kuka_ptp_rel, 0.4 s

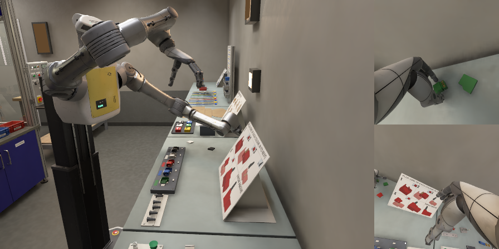R joints 101 47 -59 107 -104 99 -101, 541 -23 1334, 0 0 -100, 100 0 0, 104, tips 9 -10 133, 25 112 135, 7 113 135, -11 113 131. L joints 38 38 -42 66 18 -66 75, 757 431 871, 0 0 -100, -76 -65 0, 22, tips 14 -24 134, 16 -78 135, 7 -47 80, -11 -44 72. Torso joints 851. Base. Camera 878 -979 1475, -31 90 -30, 95 32 -3

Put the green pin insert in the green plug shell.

R: PTP_REL {A1 -0.02, A2 -0.01, A3 -0.01, A4 -0.05, A5 -0.01, A6 -0.02, A7 -0.04}
L: PTP_REL {A1 -0.06, A2 -0.06, A3 -0.03, A4 -0.02, A5 -0.07, A6 0.03, A7 0.06}
L: GRIP(15.8)
L: SET_thumb({thumb_x 1.5, thumb_y -3.9, thumb_z 0.0})
L: SET_index({index_x 0.1, index_y 4.2, index_z 0.1})
